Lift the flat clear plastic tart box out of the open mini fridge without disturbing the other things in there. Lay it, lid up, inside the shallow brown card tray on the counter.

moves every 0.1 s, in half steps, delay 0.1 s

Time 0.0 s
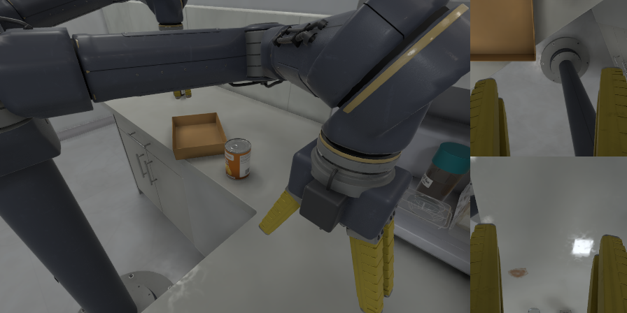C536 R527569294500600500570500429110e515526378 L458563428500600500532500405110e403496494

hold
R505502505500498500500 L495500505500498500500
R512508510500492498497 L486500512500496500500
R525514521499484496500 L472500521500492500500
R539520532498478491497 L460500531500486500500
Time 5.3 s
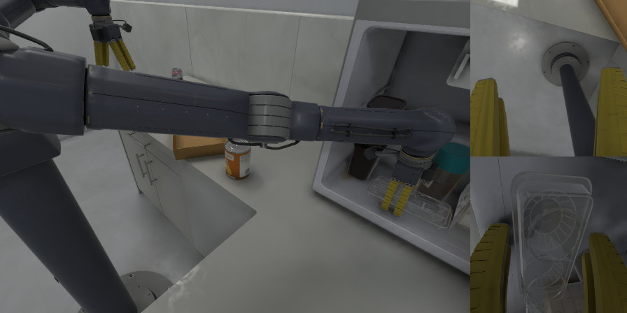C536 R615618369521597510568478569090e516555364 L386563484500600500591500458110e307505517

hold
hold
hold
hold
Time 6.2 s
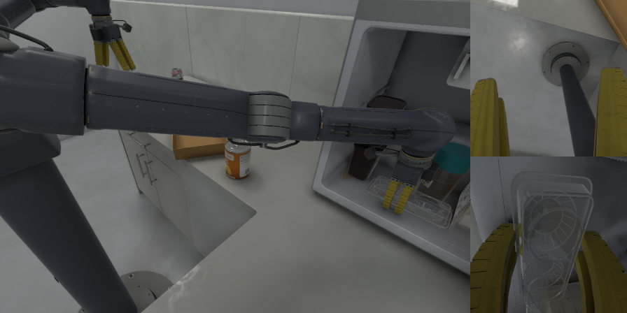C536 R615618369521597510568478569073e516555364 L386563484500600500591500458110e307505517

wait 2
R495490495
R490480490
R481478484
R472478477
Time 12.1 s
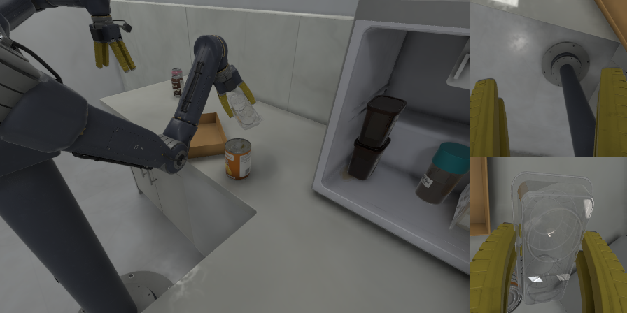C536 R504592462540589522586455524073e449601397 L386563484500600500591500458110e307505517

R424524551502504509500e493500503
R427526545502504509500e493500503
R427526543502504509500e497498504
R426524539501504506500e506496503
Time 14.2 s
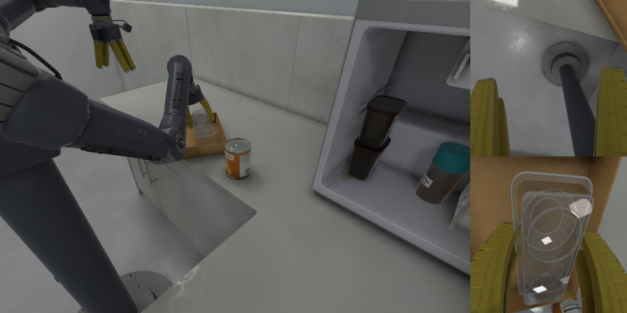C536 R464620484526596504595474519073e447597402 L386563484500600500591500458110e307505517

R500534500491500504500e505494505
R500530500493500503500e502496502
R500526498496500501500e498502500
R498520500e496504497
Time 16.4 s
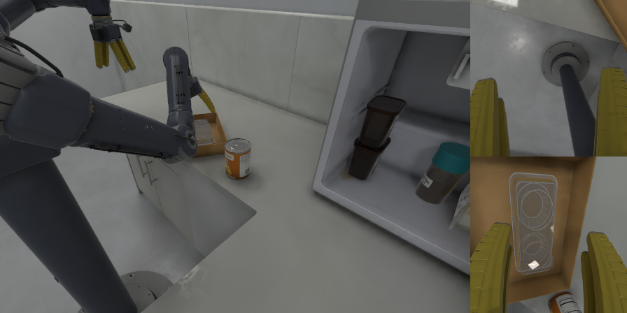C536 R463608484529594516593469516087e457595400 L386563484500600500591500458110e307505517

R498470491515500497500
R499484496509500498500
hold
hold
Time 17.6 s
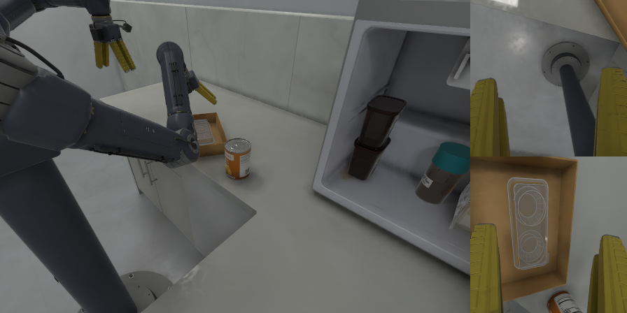C536 R463602482531592525593465513110e459597397 L386563484500600500591500458110e307505517

done
